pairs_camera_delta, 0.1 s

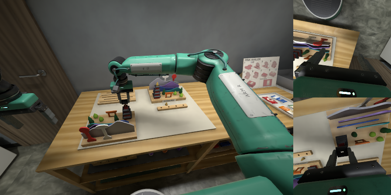R -130 19 580, 0 78 62, -99 10 -13, 35. L -419 97 373, 0 77 63, -99 10 -12, 110. Base. Head -9 39. Camera 567, 0 -77 -63

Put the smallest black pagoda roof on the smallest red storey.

R: position x=+0 y=+2 z=+2 grip=-12 | L: position x=+0 y=+0 z=+0 rotation rx=+0.0 ry=+0.0 rz=+0.0
